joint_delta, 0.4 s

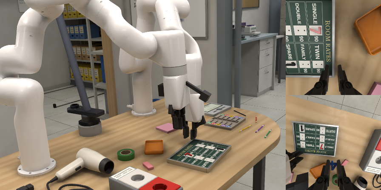R joints 96 18 -69 121 21 51 11, 485 -86 155, 5 1 -100, 8 -100 0, 16. L joints 8 16 24 132 -4 31 -56, 446 68 54, 0 -9 -100, -100 2 0, 21. Camera 937 -922 490, -55 79 -25, 83 56 -6

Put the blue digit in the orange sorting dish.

R637226446640162458728484 L449372520555593568403500
